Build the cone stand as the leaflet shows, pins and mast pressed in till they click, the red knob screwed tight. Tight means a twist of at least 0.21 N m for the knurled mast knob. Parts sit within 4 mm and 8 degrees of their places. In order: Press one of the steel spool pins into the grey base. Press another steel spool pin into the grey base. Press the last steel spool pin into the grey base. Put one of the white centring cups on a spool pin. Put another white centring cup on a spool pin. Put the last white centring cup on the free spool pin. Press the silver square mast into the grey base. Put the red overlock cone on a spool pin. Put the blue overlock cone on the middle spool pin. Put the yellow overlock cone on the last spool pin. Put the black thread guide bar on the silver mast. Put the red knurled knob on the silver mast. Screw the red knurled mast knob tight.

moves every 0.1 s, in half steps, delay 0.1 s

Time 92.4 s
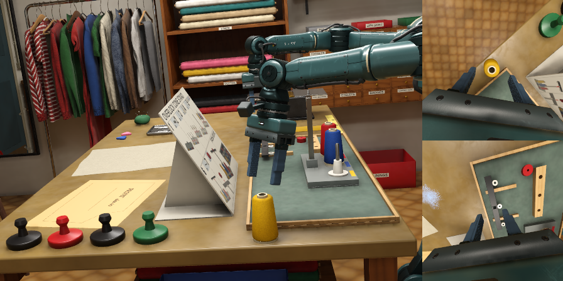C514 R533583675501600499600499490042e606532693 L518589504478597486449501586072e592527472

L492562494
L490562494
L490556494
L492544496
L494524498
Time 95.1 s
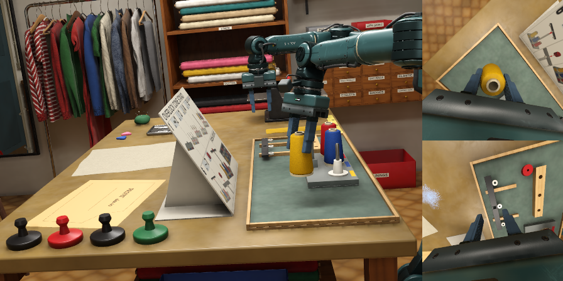C514 R533583675501600499600499490042e606532693 L544583540478597486449501586045e587521481

L575472599
L575472599
L575476595
L569482587
L551494565
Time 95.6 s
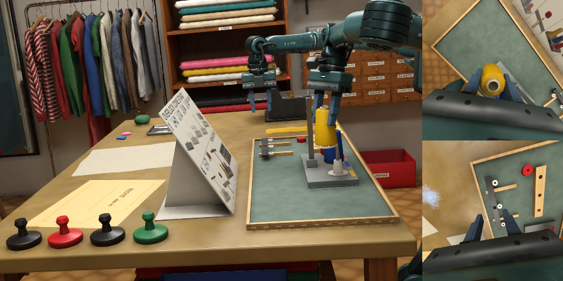C514 R533583675501600499600499490042e606532693 L564575568478597486449501586045e579513502

L530502540
L514504518
hold
hold
hold
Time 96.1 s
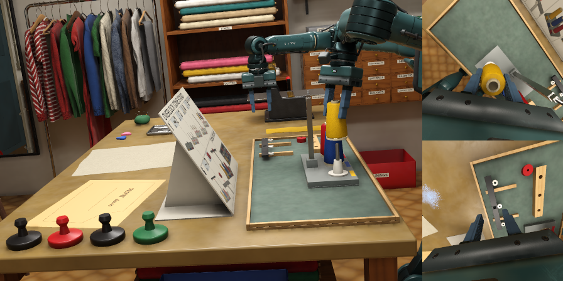C514 R533583675501600499600499490042e606532693 L572574578478597486449501586045e577511512

hold
L502518502
L504538502e494512508
L502552502e492518510
L500558502e490526508
L500562500e490530510
